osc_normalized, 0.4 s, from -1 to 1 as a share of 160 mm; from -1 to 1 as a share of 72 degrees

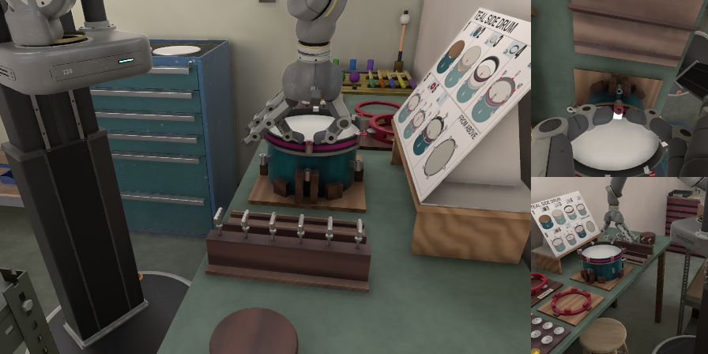R 518 276 151, -9 9 -99, -81 -59 2, 17, tips 0 -21 158, 30 125 157, 0 19 160, -30 124 157. Base. Camera 954 -342 468, -59 65 -47, 75 66 -2

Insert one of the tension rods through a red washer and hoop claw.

[-0.001, -0.003, 0.101, 0.000, 0.000, 0.000, 0.77, 0.000, 0.000, 0.000, 0.000, 0.000, 0.000, 0.000, 0.000, 0.000, 0.000, 0.000, 0.000, 0.000, 0.000, 0.000]
